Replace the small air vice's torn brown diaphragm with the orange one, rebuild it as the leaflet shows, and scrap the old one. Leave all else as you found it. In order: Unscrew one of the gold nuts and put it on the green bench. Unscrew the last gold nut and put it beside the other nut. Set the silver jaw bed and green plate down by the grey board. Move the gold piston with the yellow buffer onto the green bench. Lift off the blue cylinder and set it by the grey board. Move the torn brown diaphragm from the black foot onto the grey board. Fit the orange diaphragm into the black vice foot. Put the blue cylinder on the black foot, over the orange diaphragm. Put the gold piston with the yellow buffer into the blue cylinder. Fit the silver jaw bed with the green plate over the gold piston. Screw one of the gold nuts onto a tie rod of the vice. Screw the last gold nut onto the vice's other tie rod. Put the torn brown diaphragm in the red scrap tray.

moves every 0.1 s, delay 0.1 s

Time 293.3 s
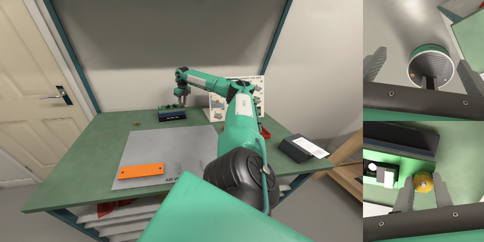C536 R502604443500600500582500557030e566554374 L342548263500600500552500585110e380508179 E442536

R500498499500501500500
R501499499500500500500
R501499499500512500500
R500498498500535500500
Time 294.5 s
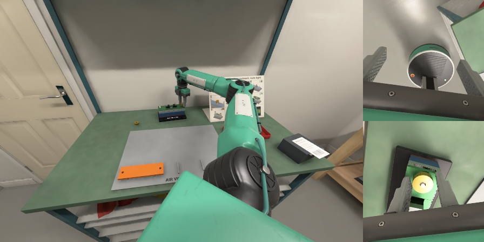C536 R502604443500600500545500410037e566554375 L342548263500600500552500585110e380508179 E442536

R500499499501555500500e496495501
R500499499500555500500
R500497499500555500500
R501499498501556500500
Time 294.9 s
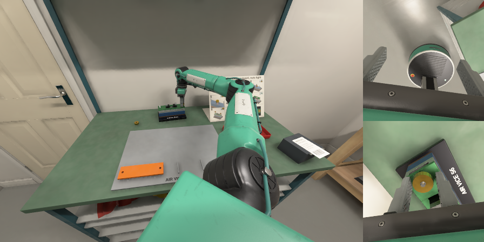C536 R502604444500600500464500407037e566553375 L342548263500600500552500585110e380508179 E442536

R501499498501555500500
R501498499500555500500
R500498499500555500500
R500499498501556500500e497495501
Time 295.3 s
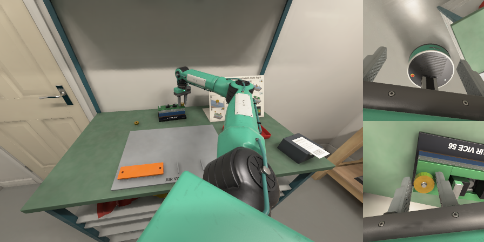C536 R502604444500600500407500464037e566553375 L342548263500600500552500585110e380508179 E442536

R500498498501556500500
R500497499501555500500
R501499499500555500500
R501499499500556500500
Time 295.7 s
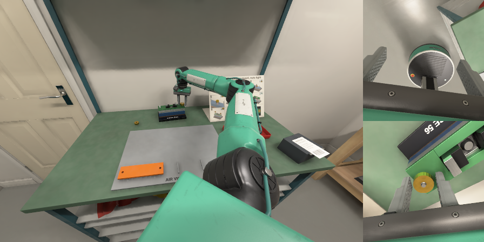C536 R502604444500600501407500536037e566552375 L342548263500600500552500585110e380508179 E442536

R501499498500555500500
R500498498500555500500
R500498498500555500500
R500498498500556500500e497497501
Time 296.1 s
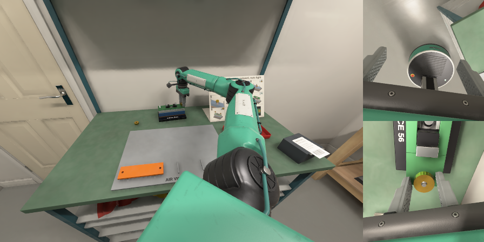C536 R502604443500600500464500593037e566553375 L342548263500600500552500585110e380508179 E442536

R501499499500555500500
R500498499501555500500
R500499498500543499500
R500498498500520500500
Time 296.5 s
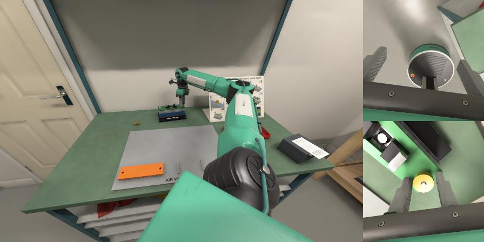C536 R502605443500600500549500587037e566554375 L342549263500600500552500585110e380508179 E442536

hold
R501499499500500500500
R501499499500500500463
hold
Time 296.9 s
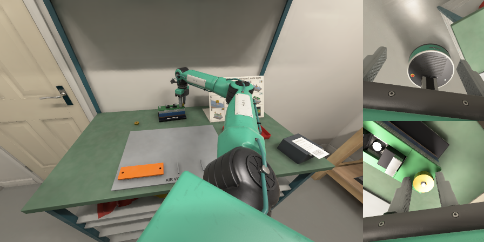C536 R502605444500600500553500585034e566554375 L342549263500600500552500585110e380508179 E442536

R500498498
hold
R500498498500487500500
R500498498500465500500e496495501
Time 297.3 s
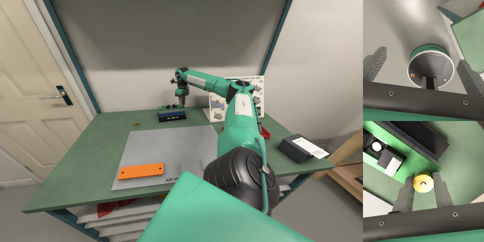C536 R502605443500600500546500589029e566554375 L342549263500600500552500585110e380508179 E442536

R500498498500450500500
R500498498500445500500
R500498498500445500500
R500498498499444500500
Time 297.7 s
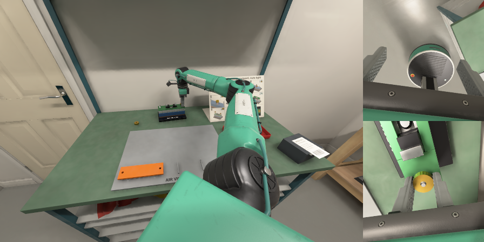C536 R502604444500600501480499598029e566553374 L342548263500600500552500585110e380508179 E442536

R500498497499444500500
R500498497500445500500
R500498497499445500500e496496501
R500498497499445500500
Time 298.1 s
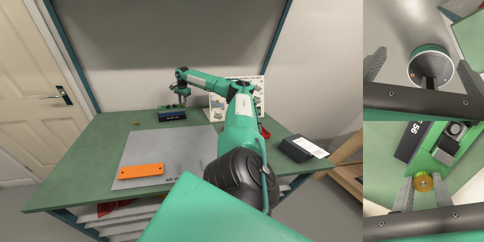C536 R502604444500600501409500541029e566553374 L342548263500600500552500585110e380508178 E442536

R500498497499445500500
R501498497499445500500
R501498497500445500500
R501498497500445500500
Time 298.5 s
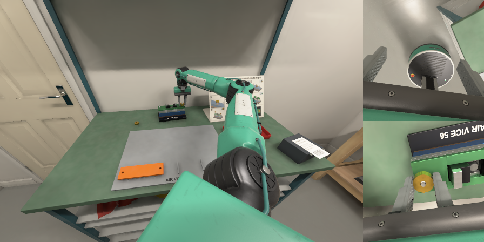C536 R502604444500600501408500460029e566554374 L342548263500600500552500585110e380508178 E442536

R501498497499444499500e495495501
R501498497499444499500
R501498497499445500500
R501498497500445500500
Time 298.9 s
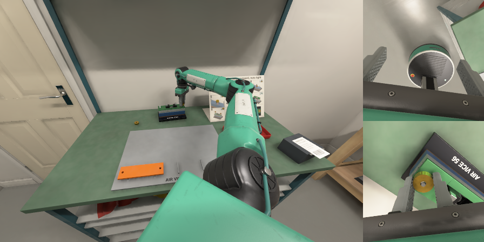C536 R502604444500600500469500405029e566553374 L342548263500600500552500585110e380508178 E442536

R502498497500445500500
R502498498499444499500
R502498498499444499500e496498501
R501498498499445500500
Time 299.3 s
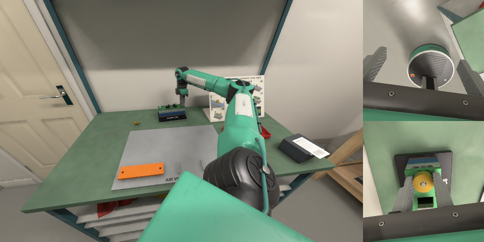C536 R502604444500600501550501413029e566554375 L342548263500600500552500585110e380508179 E442536

R501498498499445500500
R501498498499445500500
R501498498500445500500e497497501
R501498498500445499500
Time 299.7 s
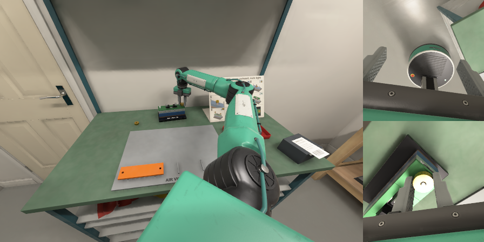C536 R502604443499600500598501479029e566554374 L342549263500600500552500585110e380508179 E442536

R501498499500445499500
R501498499500444500500
R501498499500457499500
R501498498500480499500
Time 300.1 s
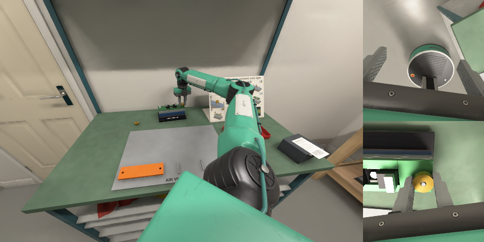C536 R502604444500600500585500552029e566554375 L342549263500600500552500585110e380508179 E442536

R500498498500495500500
hold
hold
R501498498500500500510
R501498498500500500508
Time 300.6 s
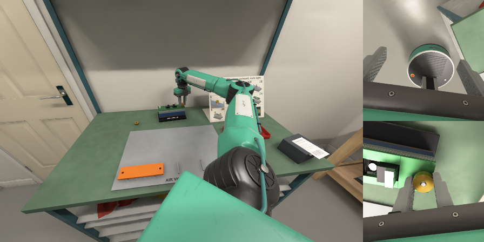C536 R502604443500600500583500556029e566554375 L342549263500600500552500585110e380508179 E442536

hold
R500498499
R500498499500513500500
R500499499500535500500e496497501
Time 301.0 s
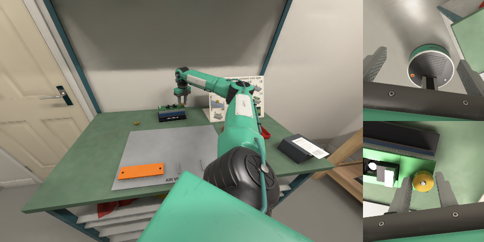C536 R502604443500600500584500554037e566554375 L342549263500600500552500585110e380508179 E442536

R500499499500550500500
R500498498501554500500
R501498498501555500500
R501498499500555500500e496496501
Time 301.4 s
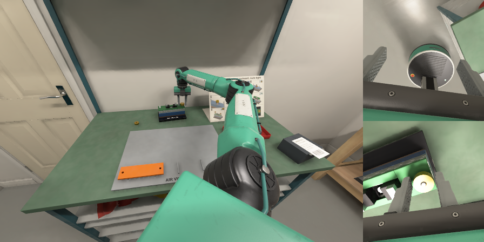C536 R502604443500600501599500484037e566554375 L342548263500600500552500585110e380508179 E442536

R500499499500555500500
R500498498501555500500
R501499498500555500500
R501498499500555500500
